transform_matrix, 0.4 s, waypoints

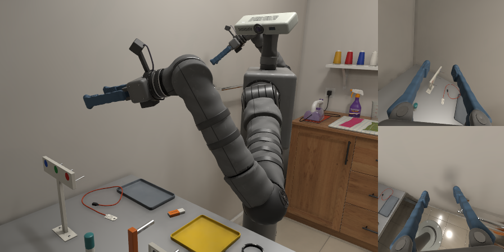R 293 -435 510, 75 -4 -66, -4 -100 2, 68. L 430 544 466, 96 -16 -24, -13 -98 14, 61. Camera 49 1190 593, 22 -94 -27, -97 -24 1
right matrix: 0.656 -0.038 0.754 0.293 -0.012 -0.999 -0.039 -0.435 0.754 0.016 -0.656 0.510; gripper: 0.068
left matrix: 0.261 -0.130 0.957 0.430 0.099 -0.982 -0.161 0.544 0.960 0.137 -0.243 0.466; gripper: 0.061

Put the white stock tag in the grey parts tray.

right matrix: 0.493 0.323 0.808 0.293 0.056 -0.938 0.341 -0.392 0.868 -0.123 -0.481 0.505; gripper: 0.044
left matrix: 0.472 -0.341 0.813 0.518 0.200 -0.857 -0.475 0.447 0.859 0.386 -0.336 0.430; gripper: 0.035
